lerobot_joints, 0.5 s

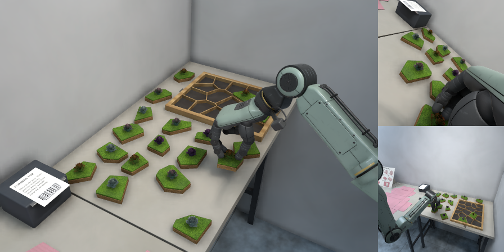R joints 25 -4 121 18 -83 -27, 501 -106 74, 0 0 -100, 100 10 0, 25, tips 20 33 149, 31 77 150, 8 77 150, -13 49 71. Torso joints 682. Base. Camera 286 568 671, 36 -72 -59, -89 -46 2
{"j1.pos": 24.6, "j2.pos": -4.4, "j3.pos": 120.5, "j4.pos": 17.7, "j5.pos": -83.3, "j6.pos": -26.9, "grip.pos": 22, "thumb_x.pos": 19.6, "thumb_y.pos": 32.5, "thumb_z.pos": 148.8, "index_x.pos": 31.2, "index_y.pos": 76.9, "index_z.pos": 150.1, "middle_x.pos": 8.2, "middle_y.pos": 76.7, "middle_z.pos": 150.0, "ring_x.pos": -13.2, "ring_y.pos": 49.3, "ring_z.pos": 71.1, "t1.pos": 681.5, "forward.pos": 0.0, "left.pos": 0.0, "turn_left.pos": 0.0}

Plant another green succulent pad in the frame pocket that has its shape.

{"j1.pos": 32.0, "j2.pos": 3.1, "j3.pos": 116.7, "j4.pos": 12.1, "j5.pos": -84.8, "j6.pos": -17.9, "grip.pos": 9, "thumb_x.pos": 20.5, "thumb_y.pos": 39.3, "thumb_z.pos": 147.5, "index_x.pos": 30.7, "index_y.pos": 72.9, "index_z.pos": 149.2, "middle_x.pos": 8.1, "middle_y.pos": 74.1, "middle_z.pos": 149.1, "ring_x.pos": -13.2, "ring_y.pos": 50.3, "ring_z.pos": 69.1, "t1.pos": 681.5, "forward.pos": 0.0, "left.pos": 0.0, "turn_left.pos": 0.0}
